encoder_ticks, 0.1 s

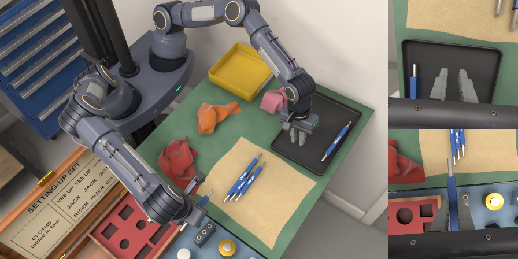R joints 22 47 17 47 -10 88 -100, 600 -329 168, 0 38 -93, 100 0 0, 13. L joints -5 66 14 45 -32 64 -69, 694 83 68, 18 -11 -98, -98 0 -18, 17. Torso joints 524. Camera 889 -548 1091, -41 38 -83, 78 62 -10
2299,2585,2240,2582,1931,3045,912,13,1988,2804,2209,2562,1687,2776,1259,17,524

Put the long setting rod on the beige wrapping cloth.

2278,2584,2240,2634,1930,2995,941,0,2028,2797,2222,2548,1649,2759,1224,17,525
